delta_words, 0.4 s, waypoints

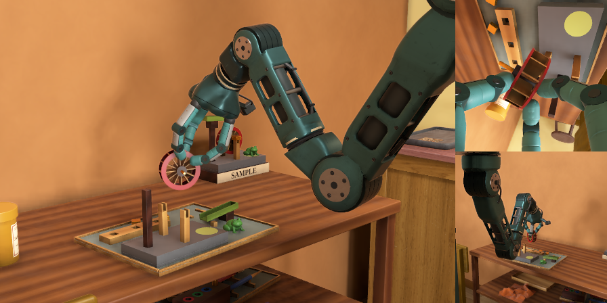R -73 246 1140, -45 89 -3, 24 9 -97, 22, tips 0 -29 153, 13 8 149, -13 7 149. Camera 412, 0 21 98, 100 0 0

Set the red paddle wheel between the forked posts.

R left 2 down 5 near 35 ccw 17 tipleft 5 close 15t500513495i495497497m504498498
